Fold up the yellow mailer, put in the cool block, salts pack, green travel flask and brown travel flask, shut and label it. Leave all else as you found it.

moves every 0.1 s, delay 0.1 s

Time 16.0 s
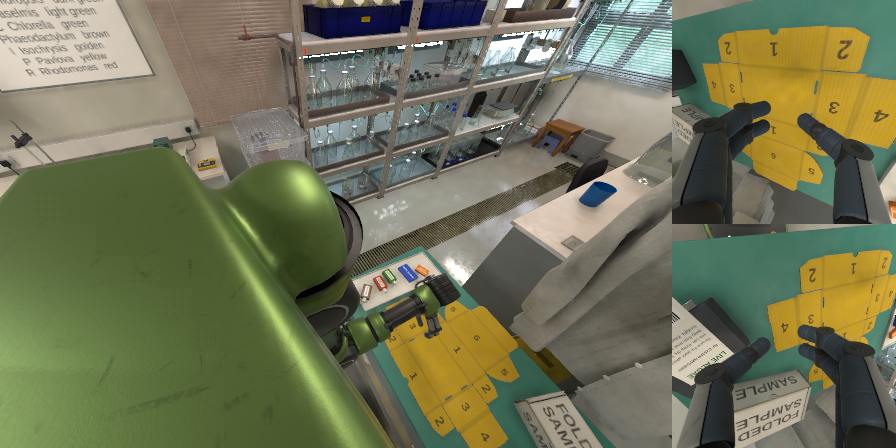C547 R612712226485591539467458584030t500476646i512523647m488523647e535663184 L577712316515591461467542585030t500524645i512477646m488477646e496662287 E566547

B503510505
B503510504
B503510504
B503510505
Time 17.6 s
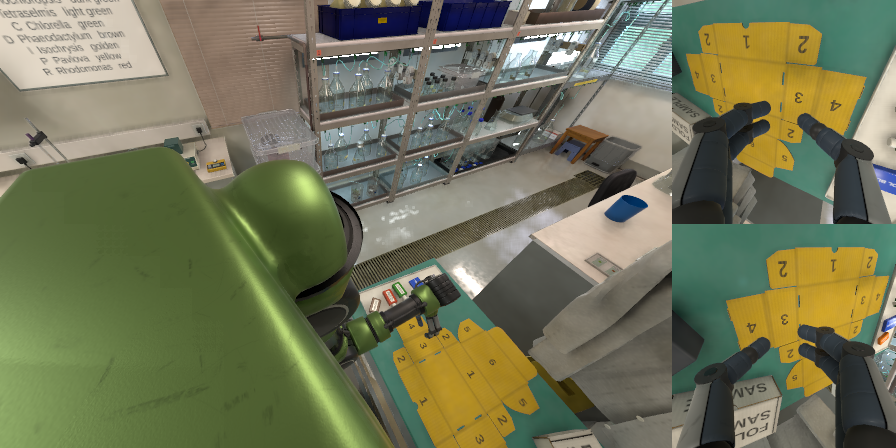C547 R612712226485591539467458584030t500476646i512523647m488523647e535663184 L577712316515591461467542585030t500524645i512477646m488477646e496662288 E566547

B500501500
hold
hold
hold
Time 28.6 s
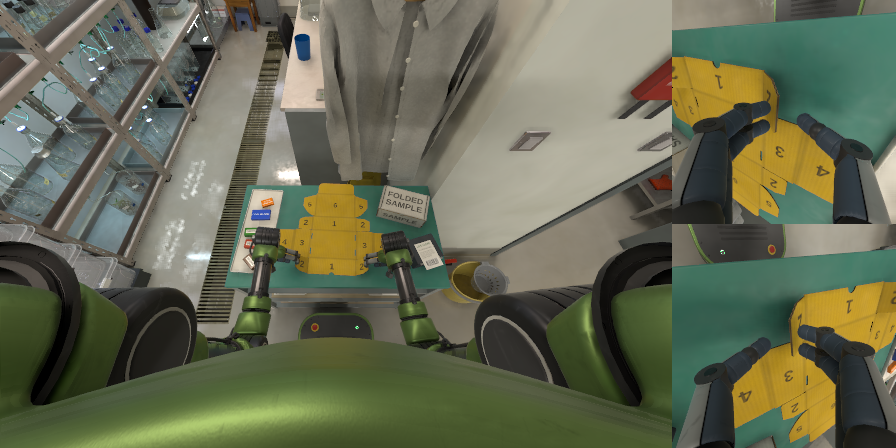C563 R537731316455589502411455504030t500476645i512523647m488523647e554657232 L451731320545589498411546504029t500523646i512477646m488477646e443657236 E500563

hold
hold
R494508499500500499500 L506509498500500501500
R487516500500500498500 L513516499500500502500
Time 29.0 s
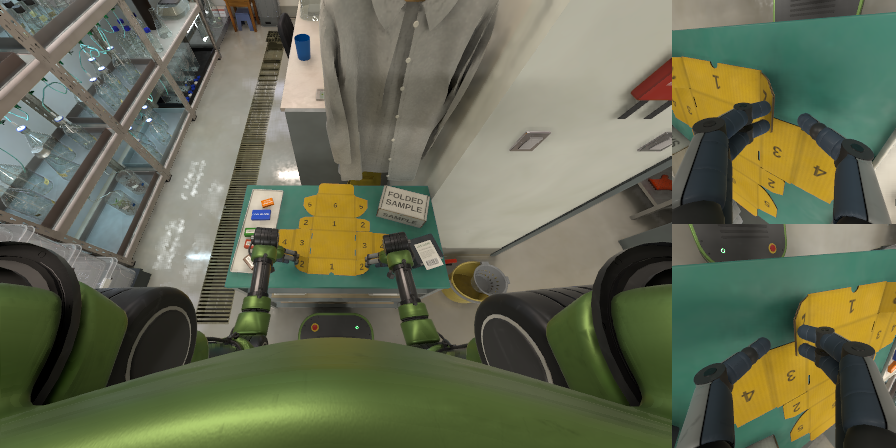C563 R537731316455589502411455504030t500476645i512523647m488523647e554657231 L450731320545589498411545504030t500524646i512477646m488477646e443657236 E500563

R479515501500500496500 L521515499500500504500
R476505500500500496500 L525504498501500504500
R477486500500500500500 L523486498501500500500
R480471500500500505500 L520471498500500495500
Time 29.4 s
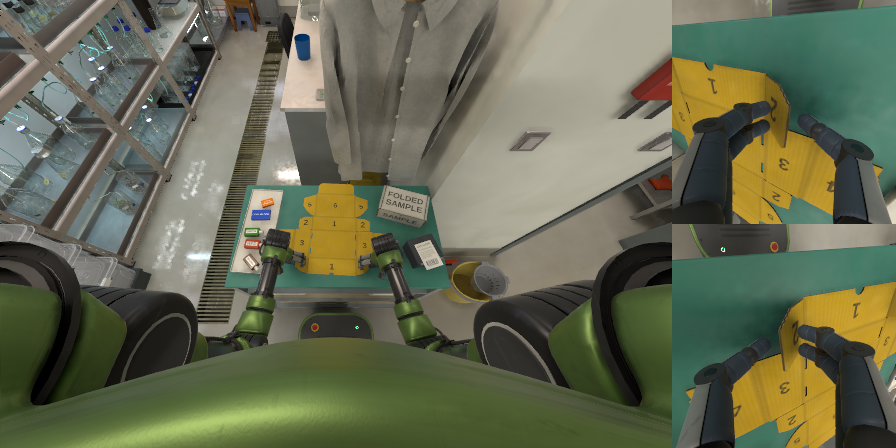C563 R530735316459591502409459504030t500476645i512523647m488523647e555657233 L458735320542591498409542505030t500524646i512477646m488477646e442657236 E500563

R476465500501500512500 L524465497499500488500
R469469500501500518500 L532469497499500482500
R462484500501500522500 L538484497499500478500
R460500501501500522500 L540500498499500478500
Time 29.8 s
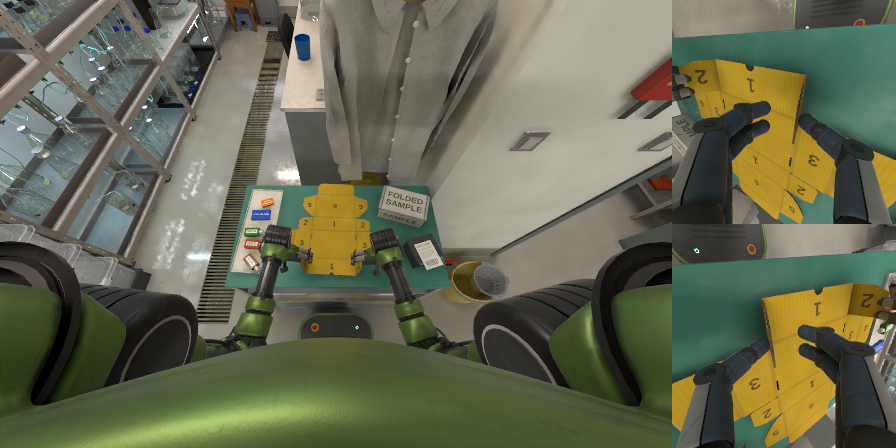C563 R520724317445584503416445504031t500476645i512523647m488523647e556657233 L468724319555584498416555504031t500525646i512477646m488477646e442657235 E500563

R464518501501500517500 L535518498499500483500
R473529501500500511500 L527529499500500489500
R485530500500500506500t500500501 L515530498t500499500
R494522500 L506522498
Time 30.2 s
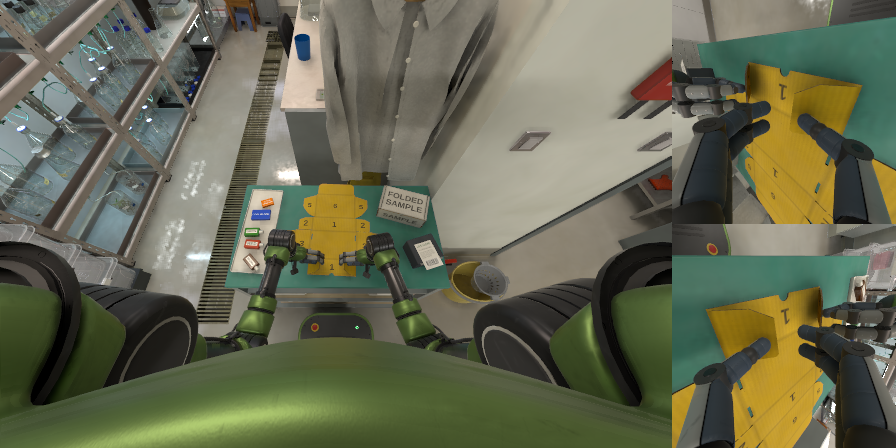C563 R508730317430572503428430503030t500477645i512523647m488523647e555657235 L480730319570572496429570504030t500524645i512477646m488477646e442657237 E500563

R499504499 L501504499500500499500
R500487498 L501487499500500500500
R501470498500500497500 L500470499500500503500t500501500
R503461501500500494500 L497461501500500506500
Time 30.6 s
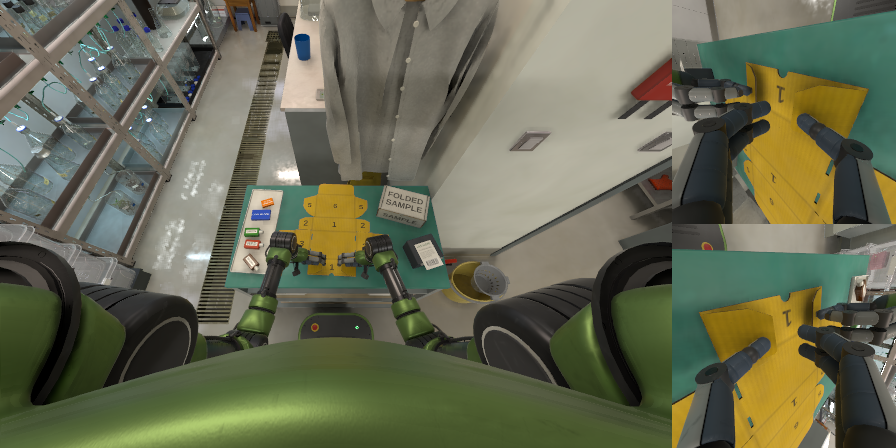C563 R507731317429571503429429503030t500476646i512523647m488523647e555657236 L481731318570571496429570503029t500523645i512477646m488477646e442657237 E500563

R511458515500500493500 L491458515501500507500t500501500
R518462530500500494500t500500499 L484462531500500506500
R527474544499500494500 L477474546500500505500
R532488550499500494500 L472487554500500505500
